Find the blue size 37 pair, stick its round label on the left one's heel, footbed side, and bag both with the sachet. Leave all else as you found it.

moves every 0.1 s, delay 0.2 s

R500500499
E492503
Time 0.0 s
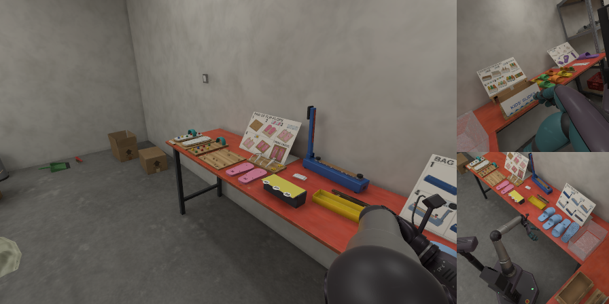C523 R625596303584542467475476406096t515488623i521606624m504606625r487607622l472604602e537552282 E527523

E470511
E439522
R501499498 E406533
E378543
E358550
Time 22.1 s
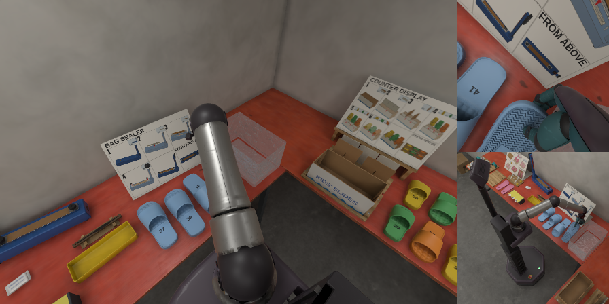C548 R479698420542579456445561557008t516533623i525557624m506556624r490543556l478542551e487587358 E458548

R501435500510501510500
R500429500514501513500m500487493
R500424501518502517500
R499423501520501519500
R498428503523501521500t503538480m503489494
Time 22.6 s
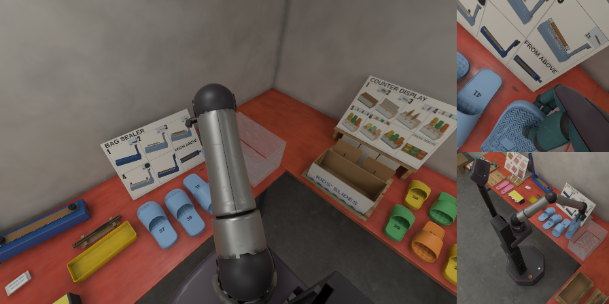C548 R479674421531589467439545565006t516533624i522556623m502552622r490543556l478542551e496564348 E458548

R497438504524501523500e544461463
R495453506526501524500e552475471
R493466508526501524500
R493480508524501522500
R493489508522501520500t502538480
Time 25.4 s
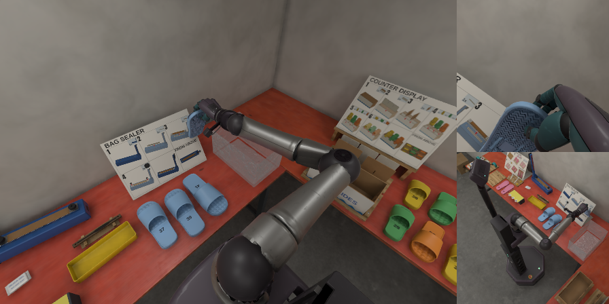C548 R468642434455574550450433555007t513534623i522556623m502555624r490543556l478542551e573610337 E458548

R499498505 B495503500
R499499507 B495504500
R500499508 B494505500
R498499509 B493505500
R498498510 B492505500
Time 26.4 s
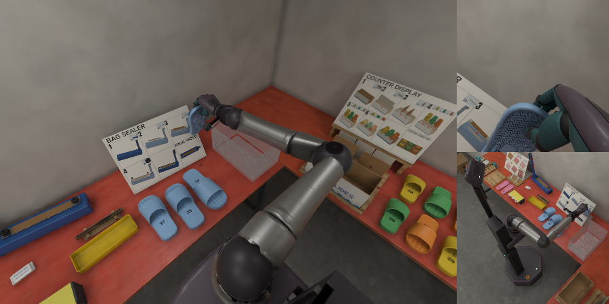C548 R467641442455574550450433555007t511534623i523555624m504556625r490543556l478542551e568607342 E458548

R497498517 B488509500
R497498518t505536481 B487509500
R498498518 B487509500
R498498519 B487509500
R497499520 B486509500
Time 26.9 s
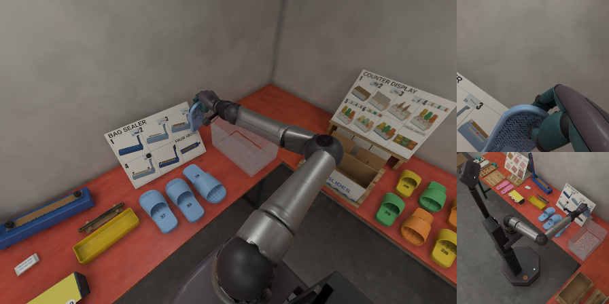C548 R466641450455574550450433555007t510534623i523555623m504557625r490543556l478542551e562605347 E458548

R497499520t507536481 B486510500
R497498519 B486510500
R497499520 B485510500
R497499521 B485510501
R498499520 B486510501
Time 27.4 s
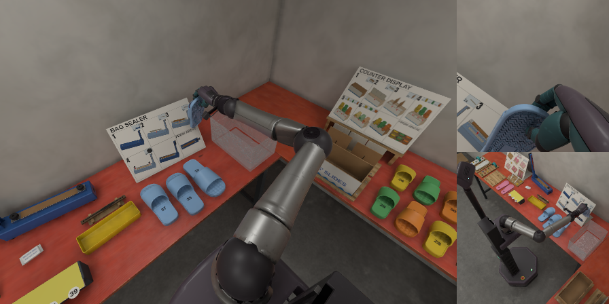C548 R465642459455574550450433555007t511534623i523555623m504557625r490543556l478542551e555602351 E458548

R497498520 B486510500
R497499521 B486510500
R497498520 B486510500
R497498519t507537481i497487494 B486509500
R497498519 B486509500
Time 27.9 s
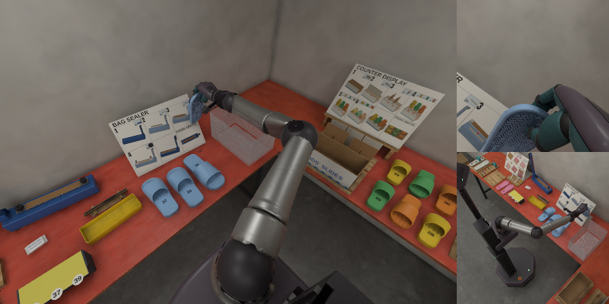C548 R463642468455574550450433555007t511534623i523555623m504557625r490543556l478542551e547601356 E458548

R498498519 B487509500
R497498518 B488509500
R497499517 B488508500
R497498516t508537481m501482490 B489508500
R499498515e476501508 B489507500
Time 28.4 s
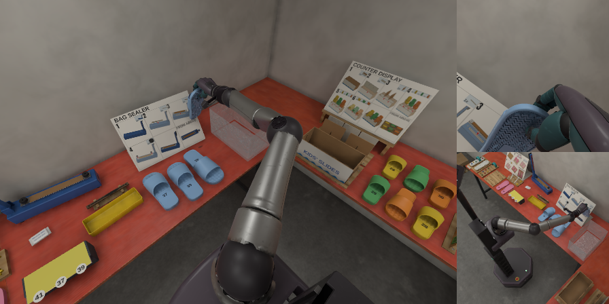C548 R462642477455574550450433555007t511534623i521555623m504557625r490543556l478542551e537601360 E458548

R498498514e476502508 B490507500
R498498513 B490506500
R498498512 B492506500
R498499511 B492505500
R498499510 B493505500
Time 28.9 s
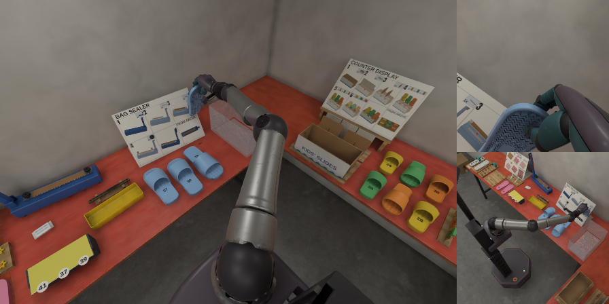C548 R461641483455574550450433555007t512534623i521556624m505557625r490543556l478542551e528602363 E458548

R499499508 B494504500
R499498506 B495504500
R499499505 B496503500
R499499504 B497503500
B498502500
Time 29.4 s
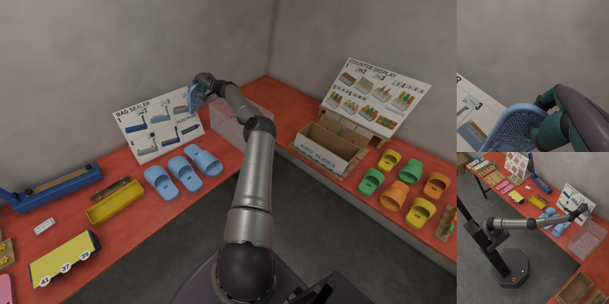C548 R461641487455574550450433555007t512534623i521556624m505557625r490543556l478542551e522605365 E458548

R499498501 B498501500
hold
hold
Rt508537480i499487494
hold
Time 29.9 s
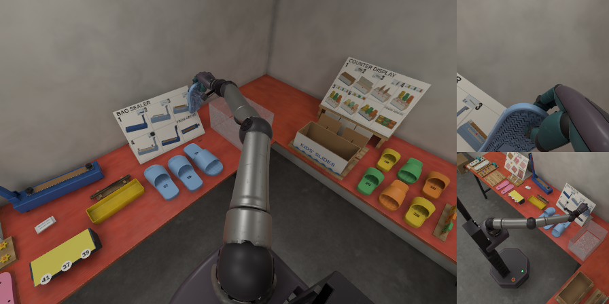C548 R461641489455574550450433555007t512534623i521556624m505557625r490543556l478542551e520606365 E458548

hold
hold
hold
R500498498
Re498503500
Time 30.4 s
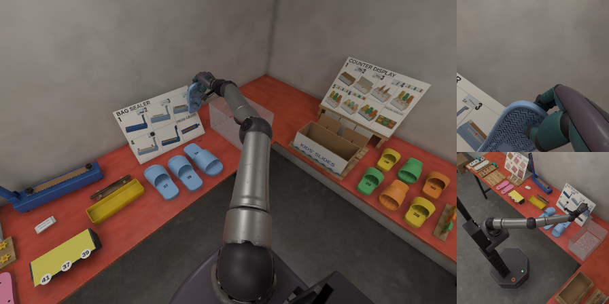C548 R461641489455574550450433555007t515535623i522557624m505556624r490543556l478542551e520606365 E458548

Re498504500
Rt505536481i498484493m500484491e498506499
Re498507499
R500498498e497509499
Re496510498
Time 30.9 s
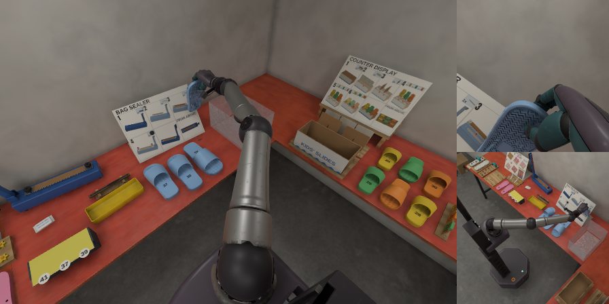C548 R461638489455574550450433555007t515534623i522557624m505556624r490543556l478542551e520604365 E458548

Re496511498
Re495512498
Re495513498
Re494514498
Re494516498
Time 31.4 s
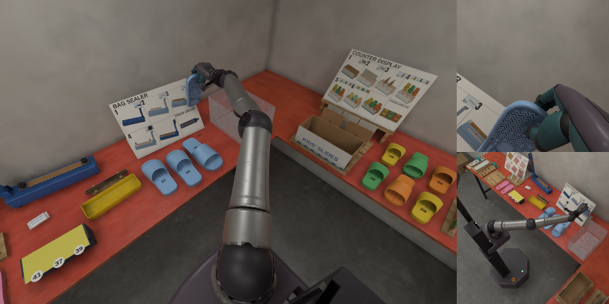C548 R461628489455574550450433555007t515534623i522557624m505556624r490543556l478542551e519598364 E458548

Re493517498
Re492518498
Re492519498
Re491520499
Re490521499
